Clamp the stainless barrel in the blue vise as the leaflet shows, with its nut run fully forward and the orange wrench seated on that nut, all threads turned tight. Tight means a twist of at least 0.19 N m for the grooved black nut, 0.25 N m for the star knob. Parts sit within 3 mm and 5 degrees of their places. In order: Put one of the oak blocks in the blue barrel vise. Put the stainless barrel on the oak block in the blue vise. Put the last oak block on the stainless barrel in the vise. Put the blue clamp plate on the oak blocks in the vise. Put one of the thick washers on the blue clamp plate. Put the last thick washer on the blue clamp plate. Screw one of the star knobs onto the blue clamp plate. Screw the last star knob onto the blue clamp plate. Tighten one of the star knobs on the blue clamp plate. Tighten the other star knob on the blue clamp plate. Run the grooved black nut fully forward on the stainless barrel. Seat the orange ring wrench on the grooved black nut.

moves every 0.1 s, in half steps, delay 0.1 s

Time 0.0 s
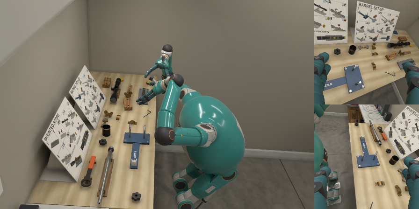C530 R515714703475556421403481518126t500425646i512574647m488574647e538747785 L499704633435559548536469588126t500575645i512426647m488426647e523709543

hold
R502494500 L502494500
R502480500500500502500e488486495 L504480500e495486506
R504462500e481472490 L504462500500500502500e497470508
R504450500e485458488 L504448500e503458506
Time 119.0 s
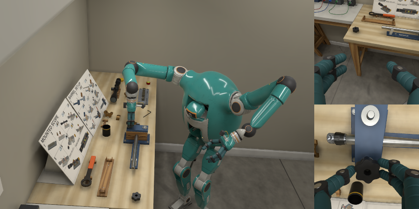C530 R478764649498600500491500400038t500472645i512527647m488528647e473708724 L581746561419557487484500599072t500545645i512456647m488456646e674664602

R500502500500606500500t500517495i500486496m500485496
R500502500500606500500t500519494i500484496m500483496e501492496
R500502500501606499500t500521493i500483495m500481495
R500502500500598500500t500524491i500481494m500480494
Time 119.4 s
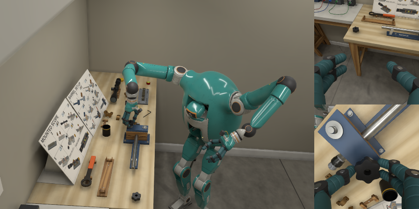C530 R478764648499600501423499436038t500472645i512527647m488528647e473707723 L581746561419557487484500599072t500545645i512456647m488456646e674664602

R500502500500562500500
hold
Rt500523492
R501500501500500500500
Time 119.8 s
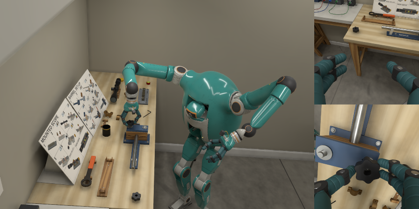C530 R478764648499600501405499469037t500473645i512527646m488528647e473707723 L581746561419557487484500599072t500545645i512456647m488456646e674664602

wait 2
R491500480t500518494i500485496m500484496
R478498459t500506499i500495499m500495499
R463496450t500501500i500502501m500502501
R449498455t500502500i500510502m500506501
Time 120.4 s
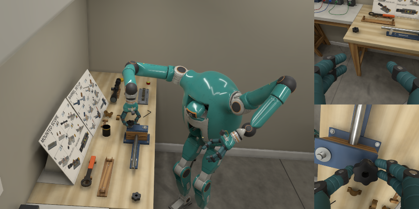C530 R477764644500600501405500469037t500467646i512520645m488524646e474708716 L581746562419557487484500599072t500545645i512456647m488456646e674664602

R439500479t500503499i500510501m500508501
R441500503499498501500t500502499i500508500m500507500
R451498525t500494499i500511500m500510500e497494517
R465498539t500490500
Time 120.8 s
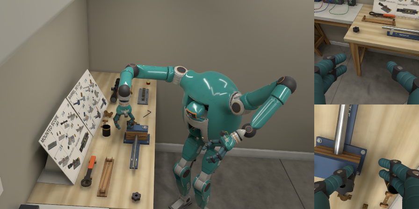C530 R465764639499600500405500469045t500469645i512531647m488532647e474708715 L581746561419557487484500599072t500545645i512456647m488456646e674664602

R486500545t500487500
R506502545t500486500
R525502541t500484501
R539502529500496500500t500482501
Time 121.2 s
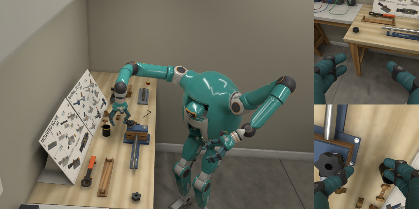C530 R462764648499600500405499469053t500468644i512538647m488539647e473707722 L580746561419557487484500599072t500545645i512456647m488456646e674664602

R551502511t500481501
R552500489t500485500
R544498473
R528498466t500501500
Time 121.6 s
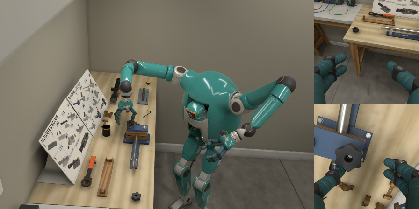C530 R472764650499600500405499467071t500450645i512538647m488539647e473707724 L581746561419557487484500599072t500545645i512456647m488456646e674664602

R512500462t500508501
R498502459t500510501
R481502465
R467500473t500507500e504498473
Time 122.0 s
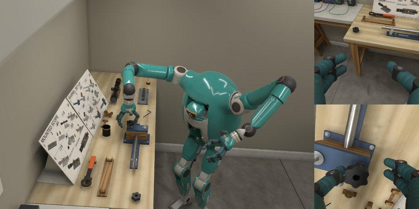C530 R474764642499600500406499467068t500454646i512538647m488539647e474708716 L581746561419557487484500599072t500545645i512456647m488456646e674664602

R455500489500500500500t500509500e503496486
R449500506t500510499
R454500530t500511499
R464502548t500507499
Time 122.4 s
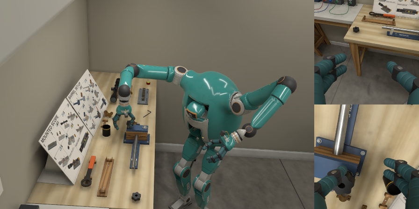C530 R466764638499600500405499469059t500462645i512538647m488539647e474708714 L581747560419557487484500599072t500545645i512456647m488456646e674664602

R486502554t500499500
R506502548t500495501
R524502538t500492501
R539502529t500489502
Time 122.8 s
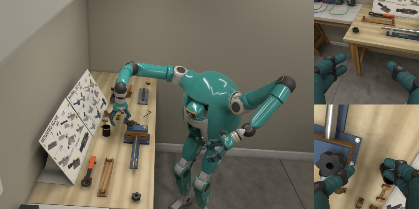C530 R463764649499600500405499468051t500471644i512538647m488539647e473707724 L581746561419557487484500599072t500545645i512456647m488456646e674664602

R550502512t500486502
R552502492t500483502
R548500468t500483501
R533500454t500490500
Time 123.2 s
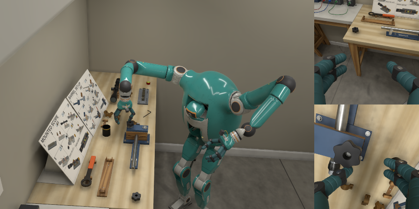C530 R471765652500600501406500467063t500458646i512538647m488539647e473707724 L581746562419557487484500599072t500545645i512456647m488456646e674664602

R511502455
R494502460t500503500e505498460
R478500468t500506500
R467498476t500508500
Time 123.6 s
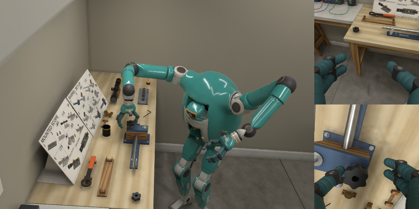C530 R473765642500600501406500467070t500452646i512538647m488539647e474708715 L581746561419557487484500599072t500545645i512456647m488456646e674664602

R456500491t500510500
R452500509t500512500
R455502532t500513499
R465502553t500509499
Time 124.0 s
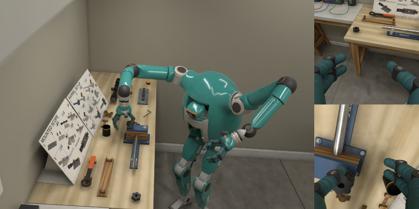C530 R466764638499600499405499469060t500461646i512538647m488539647e474708715 L581747560419557487484500599072t500545645i512456647m488456646e674664602

R486502557
R509502548t500496501
R526502536t500492501
R539502526t500489501
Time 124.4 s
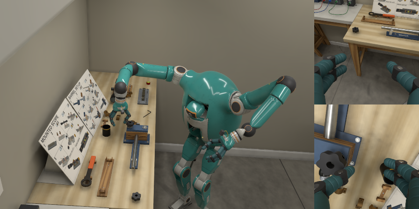C530 R463764649499600500405499468050t500471644i512538647m488539647e473708724 L581746561419557487484500599072t500545645i512456647m488456646e674664602

R550504509t500486502
R555502489t500483502
R549500467t500483502e501498476
R533502451t500490500e502496460
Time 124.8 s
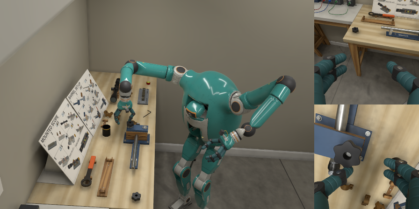C530 R472765651500600500406500467063t500458646i512538647m488539647e473707724 L581746562419557487484500599072t500545645i512456647m488456646e674664602

R509502453
R491500460t500502500
R476500471t500506500
R464502479t500508500
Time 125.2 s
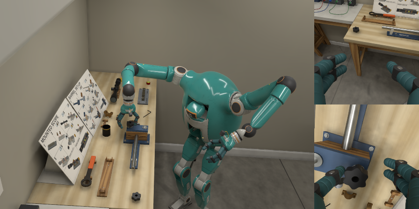C530 R473765641500600501406500467070t500452646i512538647m488539647e474708715 L581746561419557487484500599072t500545645i512456647m488456646e674664602

R456502493t500510500
R451502513t500512500
R457502536t500512499
R467504554t500509499
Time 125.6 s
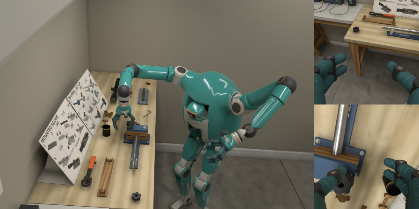C530 R465765638499600499405499469059t500462645i512538647m488539647e474708715 L581747560419557487484500599072t500545645i512456647m488456646e674664602

R492504557t500499500
R512502548t500496501
R529502536t500492501
R541502524t500489502
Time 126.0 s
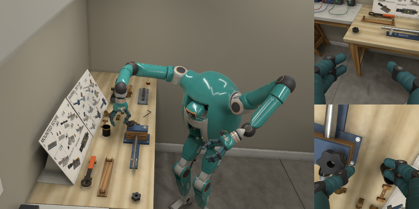C530 R463765649499600500405499468050t500471644i512538647m488539647e473708724 L581746561419557487484500599072t500545645i512456647m488456646e674664602

R551502505t500485502
R555502487t500483502e501494490
R548502463t500483501
R531502454t500491500
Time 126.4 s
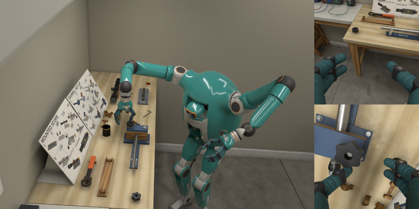C530 R472765651499600500406500467064t500457646i512538647m488539647e473707723 L581746562419557487484500599072t500545645i512456647m488456646e674664602

R512502473t500497500
R503500494t500503500
Rt500506500
Rt500507500
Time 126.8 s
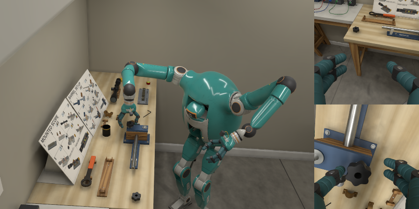C530 R474765646499600501405499467068t500454646i512539647m488539647e473707720 L581746561419557487484500599072t500545645i512456647m488456646e674664602

Rt500506500
Rt500505500
R497482500500496500500t500505500 L491500492503496514500e529534478
R499450499500492500500t500506499 L476502476509488542500e567596446
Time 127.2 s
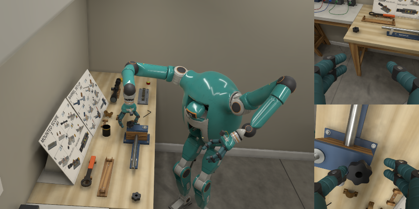C530 R475765646499600501405500467065t500457646i512539647m488539647e473707720 L581746561419557487484500599072t500545645i512456647m488456646e674664602

R500430497500482500500 L461506468515484559500
R504436499500460500500t500503500 L446512469516482563500
R506446500500442500500t500499500 L433508471515480562500
R504454501501434499500 L420508473516476561500
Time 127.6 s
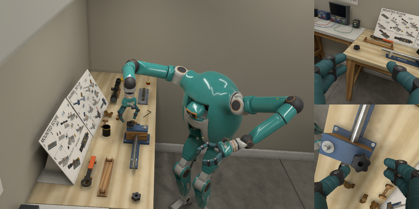C530 R475753645499600500412499452059t500462645i512539647m488539647e474703720 L572746556405525482478482596072t500545645i512456647m488456646e685688588

R504458501500430500500t500498500e504482496 L411510474522472561500
R506464500500426500500e504484499 L401510476526470559500
R507466501500424500500 L389508479529470556500e393680457
R507474501500422500500 L381508484532472551500e367662476
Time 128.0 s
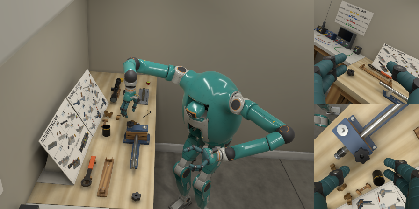C530 R476743646499600500454500411061t500460645i512539647m488539647e475699719 L550747549409483461473453584072t500545645i512456647m488456646e669734571

R506482500500420500500 L378508487534472545500e351640497
R506486500500420500500 L380506491539474538500e345612513
R507494501500422500500 L380506494543476531500
R507506501501422499500 L381506496548480525500
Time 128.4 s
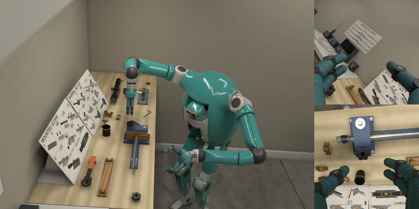C530 R478739646499600500511500401061t500460645i512539647m488539647e475699718 L523748547427471439478425562072t500545645i512456647m488456646e636759573

R506508500500422500500 L381502498553484518500
R506516500500422500500 L383506503558490509500
R507524501500422500500e497510503 L386506506564498501500e380472528
R506522500500442500500 L394510511568510491500e405446511
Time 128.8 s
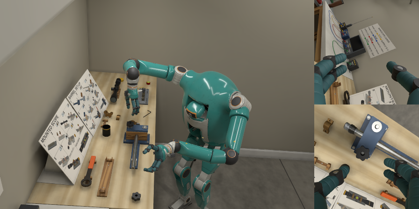C530 R479742646500600500564500423061t500460645i512539647m488539647e474702718 L497750547435493424481405525072t500545645i512456647m488456646e606761581

R503508500500472500500 L410512518571522482500e434432499
L437514522566534475500e465434488
L465512524555540473500
L483514520542538477500
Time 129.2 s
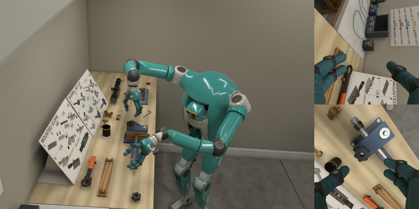C530 R480743646500600500578500438061t500460645i512539647m488539647e474702719 L481754552427532439469406488072t500545645i512456647m488456646e597750580

L493504510522522488500
hold
R500500500
hold
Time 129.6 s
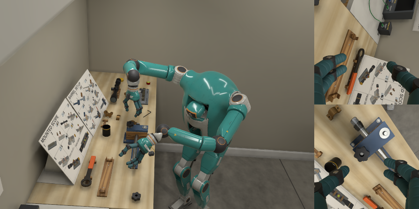C530 R480744646500600500578500437061t500460645i512539647m488539647e474702719 L478756555423550460456413477072t500545645i512456647m488456646e597744578

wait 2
B502503497
B508508491
B515514484
B522521478
